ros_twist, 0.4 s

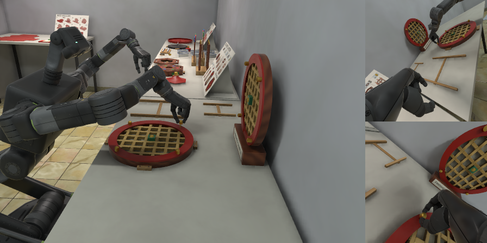R 641 44 61, 5 0 -100, 100 0 5, 5, tips 15 31 124, 17 57 126, 7 45 63, -10 43 56, -22 42 51. L 402 473 153, 13 -11 -99, -75 64 -17, 27, tips 15 -18 124, 15 -76 125, 6 -44 74, -10 -40 66, -22 -39 60. Base. Camera 669 -1014 547, -2 91 -42, 100 4 4

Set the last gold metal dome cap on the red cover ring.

right_twist: {linear: {x: -0.002, y: 0.000, z: -0.002}, angular: {x: 0.00, y: 0.00, z: 0.00}}
right_gripper: {position: 0.000}
right_thumb: {thumb_x: 0.000, thumb_y: 0.000, thumb_z: 0.000}
right_index: {index_x: 0.000, index_y: 0.000, index_z: 0.000}
right_middle: {middle_x: 0.000, middle_y: 0.000, middle_z: 0.000}
right_ring: {ring_x: 0.000, ring_y: 0.000, ring_z: 0.000}
right_little: {little_x: 0.000, little_y: 0.000, little_z: 0.000}
left_twist: {linear: {x: 0.000, y: 0.000, z: 0.000}, angular: {x: 0.00, y: 0.00, z: 0.00}}
left_gripper: {position: 0.027}
left_thumb: {thumb_x: 0.000, thumb_y: 0.000, thumb_z: 0.000}
left_index: {index_x: 0.000, index_y: 0.000, index_z: 0.000}
left_middle: {middle_x: 0.000, middle_y: 0.000, middle_z: 0.000}
left_ring: {ring_x: 0.000, ring_y: 0.000, ring_z: 0.000}
left_little: {little_x: 0.000, little_y: 0.000, little_z: 0.000}
cmd_vel: {linear: {x: 0.000, y: 0.000}, angular: {z: 0.000}}
